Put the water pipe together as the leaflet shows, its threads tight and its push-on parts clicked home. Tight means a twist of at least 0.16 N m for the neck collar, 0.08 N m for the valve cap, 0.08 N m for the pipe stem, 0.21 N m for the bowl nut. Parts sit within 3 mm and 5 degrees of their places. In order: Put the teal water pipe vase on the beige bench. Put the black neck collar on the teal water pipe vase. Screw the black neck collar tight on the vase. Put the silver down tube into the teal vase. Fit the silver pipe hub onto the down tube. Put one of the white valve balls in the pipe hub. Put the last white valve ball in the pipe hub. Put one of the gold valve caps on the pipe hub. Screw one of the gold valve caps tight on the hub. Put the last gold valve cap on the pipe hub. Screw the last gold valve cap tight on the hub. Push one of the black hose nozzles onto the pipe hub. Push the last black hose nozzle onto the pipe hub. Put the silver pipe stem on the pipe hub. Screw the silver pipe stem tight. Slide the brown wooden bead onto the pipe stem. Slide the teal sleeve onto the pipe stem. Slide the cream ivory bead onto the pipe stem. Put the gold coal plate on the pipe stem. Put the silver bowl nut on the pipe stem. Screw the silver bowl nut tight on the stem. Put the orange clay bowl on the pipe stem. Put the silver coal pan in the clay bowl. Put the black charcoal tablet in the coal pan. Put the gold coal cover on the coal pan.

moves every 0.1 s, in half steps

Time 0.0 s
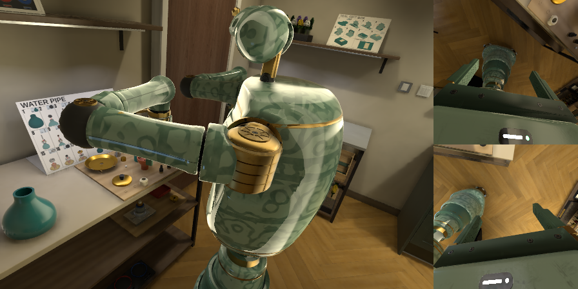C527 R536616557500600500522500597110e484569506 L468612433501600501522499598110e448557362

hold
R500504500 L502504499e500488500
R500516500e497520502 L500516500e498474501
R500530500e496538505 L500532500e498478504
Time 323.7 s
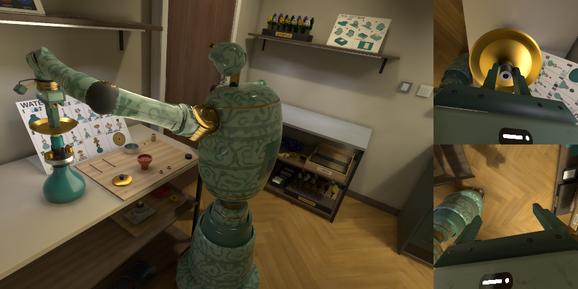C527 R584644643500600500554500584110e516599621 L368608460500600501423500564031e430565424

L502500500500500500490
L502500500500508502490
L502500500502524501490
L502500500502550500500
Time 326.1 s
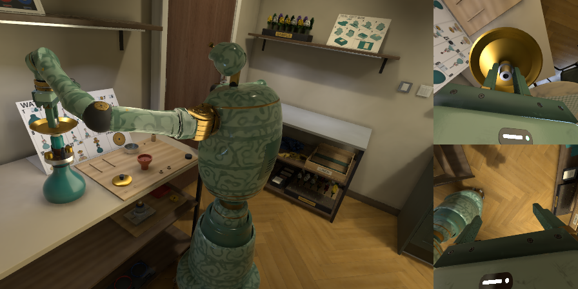C527 R584644643500600500554500584110e516599621 L368608460500600501516501401031e426580425

L502496501500602500500e500496500
L502496500500602500500e503494497
L502496500500602500500
L502496500500602500500e502500500
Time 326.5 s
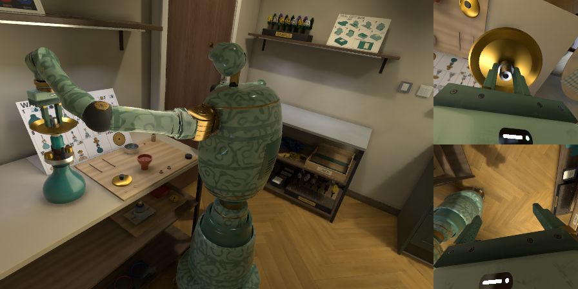C527 R584644643500600500554500584110e516599621 L368608460500600501442501419031e426580425

L502496500499602502500
L502496500500578502500
L502496500500538500500
hold
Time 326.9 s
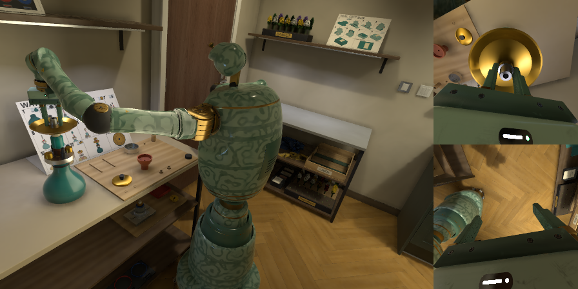C527 R584644643500600500554500584110e516599621 L368608460500600501408501462031e426581425

hold
L502496500500500500513
hold
hold
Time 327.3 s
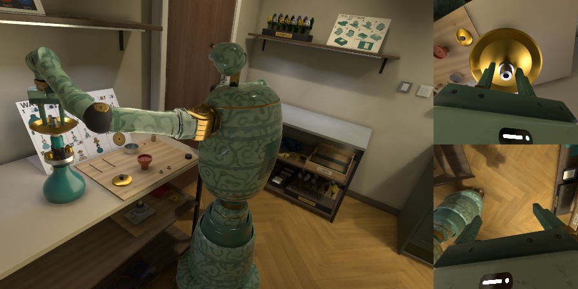C527 R584644643500600500554500584110e516599621 L368608460500600501407501462044e426581426

hold
L500500500500492500500
L502500500500454500500
L502498500500416500500
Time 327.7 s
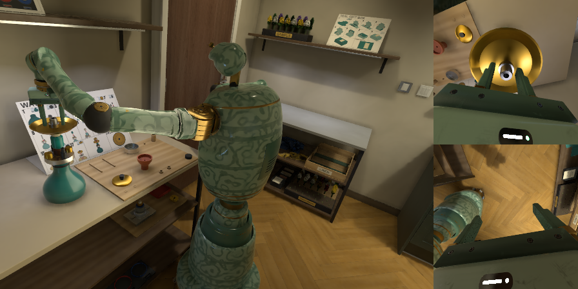C527 R584644643500600500554500584110e516599621 L368608460500600501414501449044e426580425

L501498498500400500500
L501500498500396500500
L500500500500396500500
L500498500500396500500
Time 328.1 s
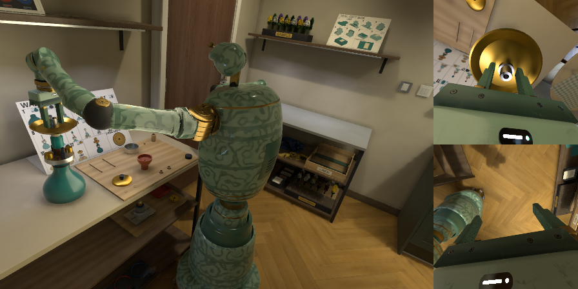C527 R584644643500600500554500584110e516599621 L368608460500600501475501403044e427577425

L502498500500394500500
L501500498500396500500
L501500498500396500500
L502498500500396500500
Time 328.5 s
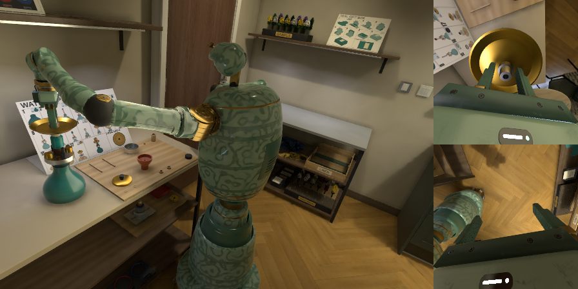C527 R584644643500600500554500584110e516599621 L368608460500600501553501415044e428574424

L502498500500396500500
L502500500500398500500
L500500500500396500500e508482498
L500498500500396500500
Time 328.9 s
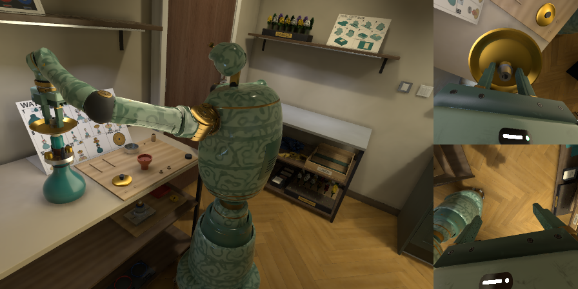C527 R584644643500600500554500584110e516599621 L368608460500600501598500479044e429571423

L502498500500396500500
L502500500500394500500
L500498500500396500500
L500498500500396500500
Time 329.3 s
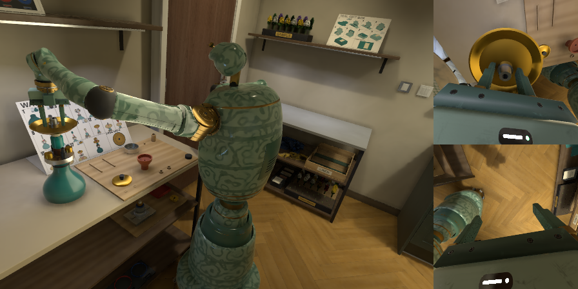C527 R584644643500600500554500584110e516599621 L368608460500600501583500556044e430568424

L502498500500396500500
L502498500500396500500
L502500500500396500500
L502500500500396500500e503500497
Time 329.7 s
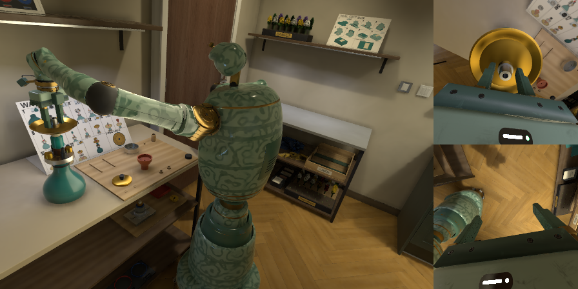C527 R584644643500600500554500584110e516599621 L368608460500600501518499598044e430565424

L500498500500396500500e501508498
L500498498500396500500
L500498500500396500500e502500500
L502498500500402502500
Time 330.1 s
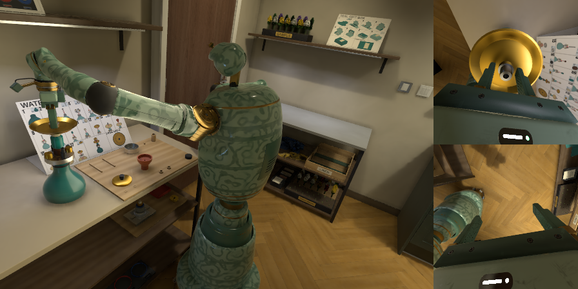C527 R584644643500600500554500584110e516599621 L368608460500600501442499582044e430565424

L502500500500440500500
L502500500500480500500
L500500500
L500498500500500500460
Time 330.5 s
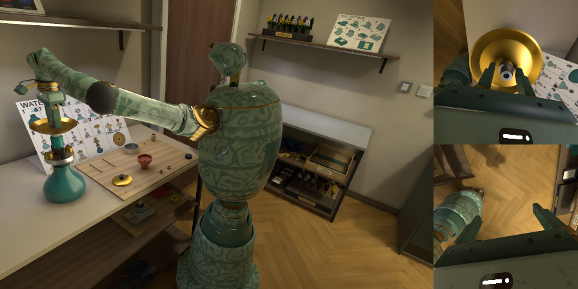C527 R584644643500600500554500584110e516599621 L368608460500600501422499563044e431565424

L502498500500500500460
L502500500500500500469
hold
L502500500500504500500
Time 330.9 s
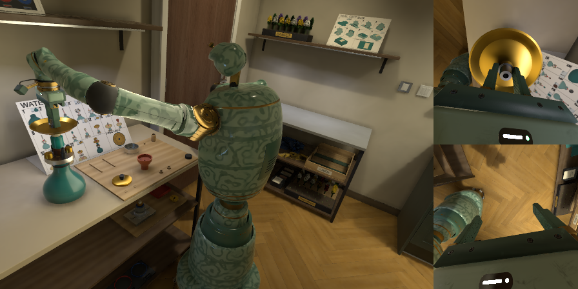C527 R584644643500600500554500584110e516599621 L368608460500600501422499563031e430565424

L502500500502516500500
L501500498502534500500
L500500500500564500500
L500500500500590500500
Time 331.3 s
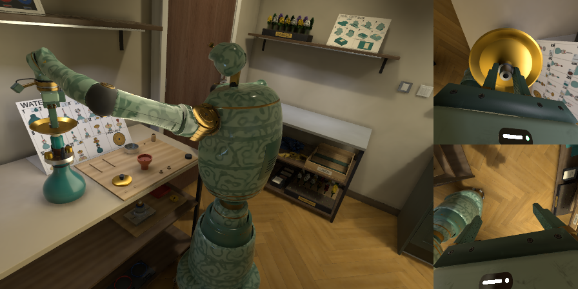C527 R584644643500600500554500584110e516599621 L368608460500600501451500587031e430566424

L500500500500600500500
L502498500502600501500
L502498500502600501500
L500498500500600500500
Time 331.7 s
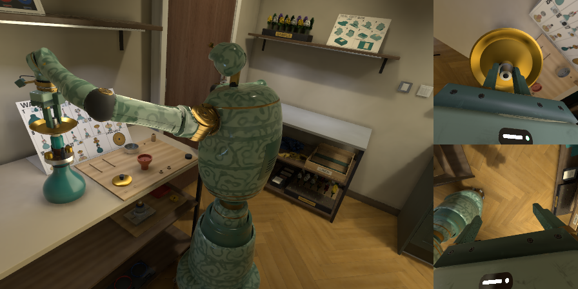C527 R584644643500600500554500584110e516599621 L368608460500600501525499597031e429570423

L500498502500600500500
L500498502500602500500
L500498502500602500500
L502498501500602500500
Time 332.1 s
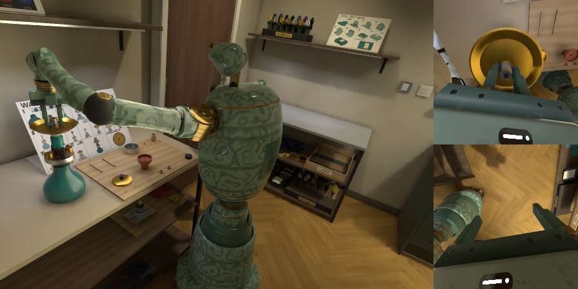C527 R584644643500600500554500584110e516599621 L368608460500600501586500551031e428573424

L502498501500602500500
L500498502500602500500
L500498502500602500500
L502498501500602500500
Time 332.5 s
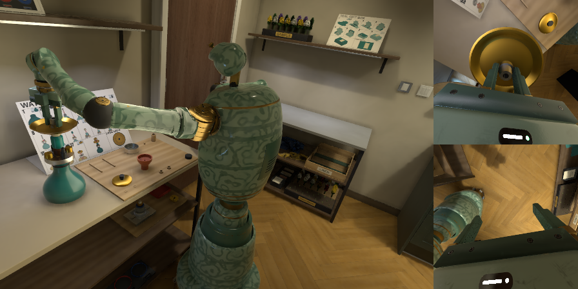C527 R584644643500600500554500584110e516599621 L368608460500600501597500476031e427576424

L502498501500600500500
L502496501500602500500
L502496501500602500500
L502496501500602500500
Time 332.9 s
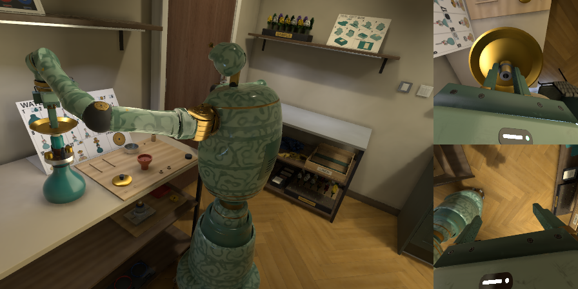C527 R584644643500600500554500584110e516599621 L368608460500600501552501415031e426580425

L502496501500600500500e499502502
L502496501500602500500e500492500
L502496501500602500500
L502496501498602500500e502500500
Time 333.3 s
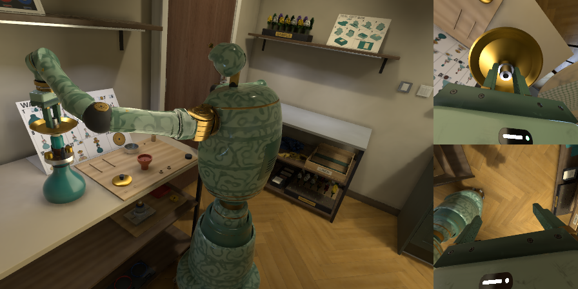C527 R584644643500600500554500584110e516599621 L368609460500600501477501403031e426581425

L502496501498602500500
L504496499500602500500e500498500
L502496500500602500500
L502496500500594500500
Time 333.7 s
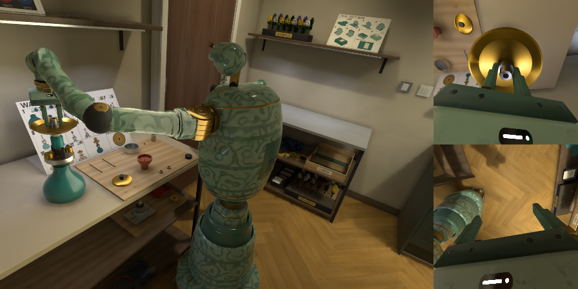C527 R584644643500600500554500584110e516599621 L368609460500600501416501446031e426581425

L502496500500558500500
L502496500500520500500
hold
hold
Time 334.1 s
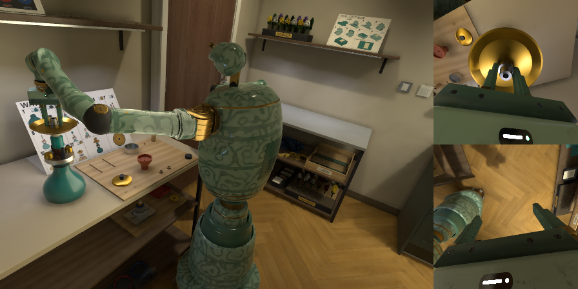C527 R584644643500600500554500584110e516599621 L368609460500600501408501461031e426582426

L502496500500500500513
hold
hold
hold
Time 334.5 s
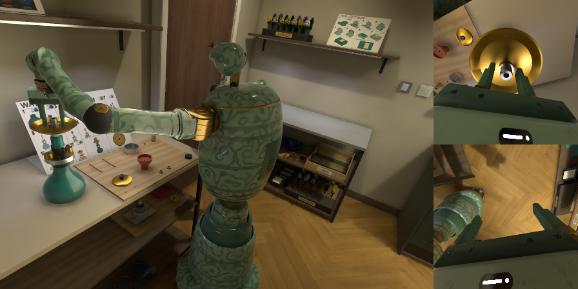C527 R584644643500600500554500584110e516599621 L368608460500600501408501461044e426582426

L502500500500476500500
L502500500500434500500
L501498498500406500500
L502498500500396500500
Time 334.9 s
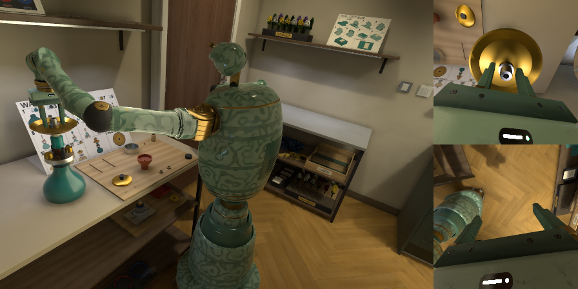C527 R584644643500600500554500584110e516599621 L368608460500600501440501420044e426580425

L500500500500396500500
L500500500500396500500
L501498498500396502500
L501498498500398502500
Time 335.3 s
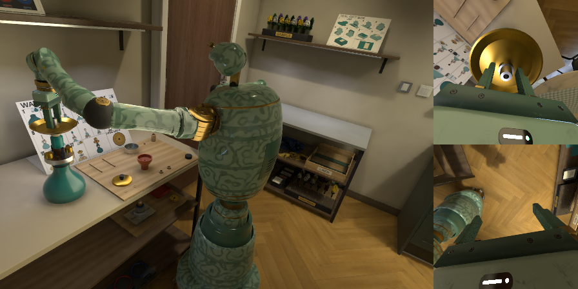C527 R584644643500600500554500584110e516599621 L368608460499600501515501401044e427577424

L502500500500396500500
L502500500500396500500
L500498500500396500500
L502498500502396500500e506480499
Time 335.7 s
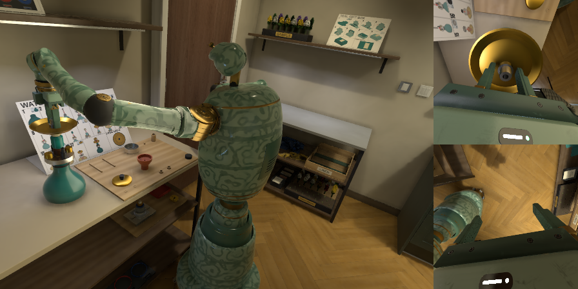C527 R584644643500600500554500584110e516599621 L368608460500600501582501442044e428574424

L502498500502398500500
L501500498500398500500
L500500500500396500500
L500498502500396500500
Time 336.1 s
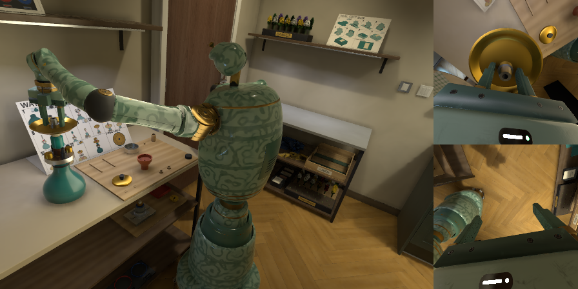C527 R584644643500600500554500584110e516599620 L368608460499600501598500518044e429570423

L502498500500396500500
L502498500502398500500
L502500500502398500500e506480500
L502500500500396500500
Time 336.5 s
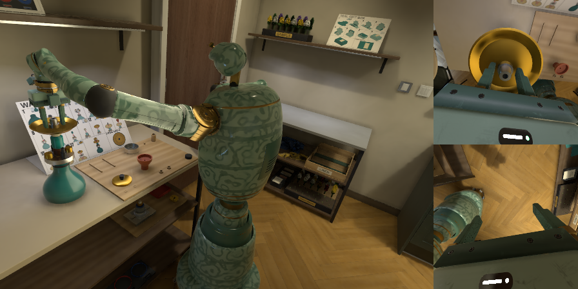C527 R584644643500600500554500584110e516599621 L368608460499600501556499583044e430567423

L502498500500396500500e500492502
L500498500500396500500
L500500498500398500500e499498502
L502498500500396500500
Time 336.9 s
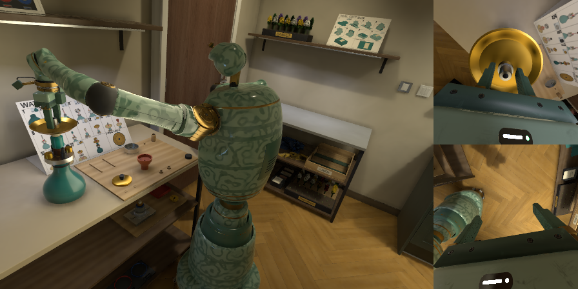C527 R584644643500600500554500584110e516599621 L368608460500600501480499598044e430565424

L502498500502396500500e498500500
L500498500502398500500e500508498
L500500498500420500500
L501500498500462500500
